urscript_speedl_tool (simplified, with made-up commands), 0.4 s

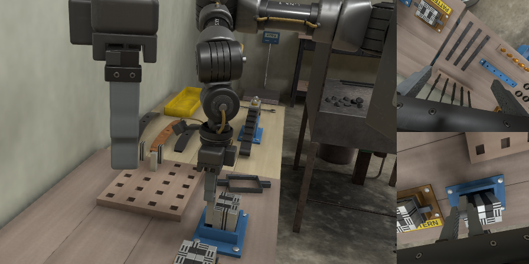R 58 419 712, 0 100 -1, 23 1 97, 16. L -59 131 333, 0 100 0, 16 0 -99, 110. Base. Camera 537, 3 36 93, 100 -8 0

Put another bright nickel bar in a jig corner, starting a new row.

right: speedl(in_tool([0.000, 0.001, 0.067, 0.00, 0.00, 0.00]), a=5)
right: rq_move(227)
left: speedl(in_tool([0.000, 0.000, 0.000, 0.00, 0.00, 0.00]), a=5)
left: rq_move(0)
set_base([0.000, 0.000, 0.000])
